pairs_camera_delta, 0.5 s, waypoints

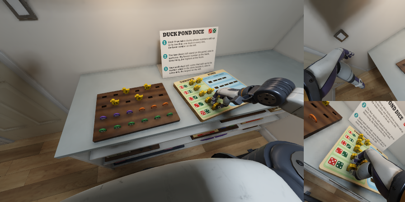R 339 21 533, 0 63 78, -30 -74 60, 8, tips 16 34 124, 24 56 126, 6 57 125, -10 43 56, -22 42 51. L -508 -243 284, 0 63 78, 25 75 -61, 96, tips 15 12 123, 21 -106 124, 4 -106 125, -13 -107 122, -28 -104 102. Base. Head -15 51. Camera 1287, 0 -63 -78

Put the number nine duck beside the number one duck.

R: position x=+0 y=+8 z=+9 rotation rx=+0.1 ry=+0.1 rz=+0.0 grip=-8 thumb thumb_x=+2 thumb_y=+10 thumb_z=-3 index index_x=-2 index_y=-7 index_z=-3 middle middle_x=+0 middle_y=-3 middle_z=-1 ring ring_x=+0 ring_y=-1 ring_z=+0 little little_x=+0 little_y=+0 little_z=+0 | L: position x=-1 y=+0 z=+0 | base forward=+0 left=+0 turn_left=+0.0
